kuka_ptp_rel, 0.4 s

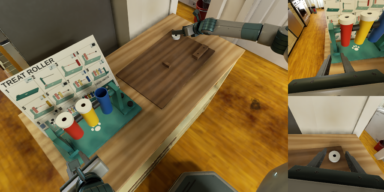R joints 74 59 -86 72 -136 34 53, 841 -606 931, 78 -21 -59, -26 -97 0, 79. L joints 28 39 -16 133 -151 98 36, 627 313 988, 74 -1 -67, -1 -100 0, 40. Torso joints 709. Base. Camera 358 244 1623, 37 -40 -84, -73 -68 0

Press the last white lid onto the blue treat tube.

R: PTP_REL {A1 0.01, A2 -0.18, A3 0.07, A4 -0.06, A5 -0.09, A6 0.14, A7 0.06}
